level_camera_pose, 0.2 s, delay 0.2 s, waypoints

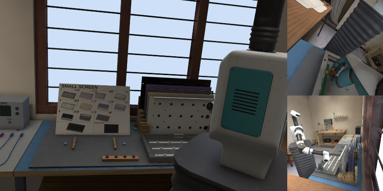R 467 585 1202, 0 100 0, -8 0 -100, 8, tips 16 36 124, 24 59 125, 6 57 124, -10 43 56, -22 42 51. Base. Camera 1433, 2 25 97, 100 -8 0
R617646550500600500492500400008t500500500i500500500m500500500r500500500l500500500 B500500500

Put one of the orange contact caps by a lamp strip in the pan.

R617646550500600500492500400009t500497500i500502500m500502500r500499500l501500500
